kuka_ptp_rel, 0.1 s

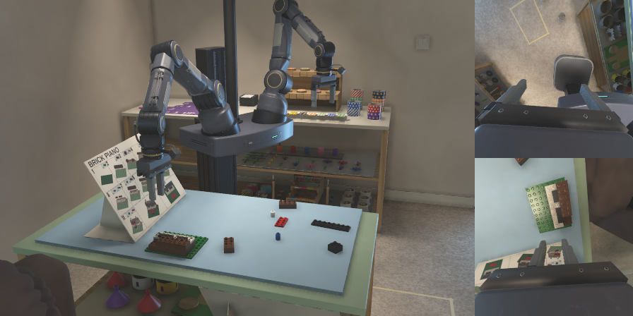R joints 55 41 4 67 -17 57 -66, 374 -648 180, 0 -1 -100, 37 -93 1, 31. L joints 25 -9 20 132 -20 56 7, 272 264 317, 0 0 -100, 0 -100 0, 110. Torso joints 581. Base. Camera 1549 -1301 719, -73 61 -31, 65 76 -3

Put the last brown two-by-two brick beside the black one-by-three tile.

R: PTP_REL {A1 1.93, A2 -3.41, A3 -0.12, A4 2.58, A5 0.92, A6 0.48, A7 -1.16}
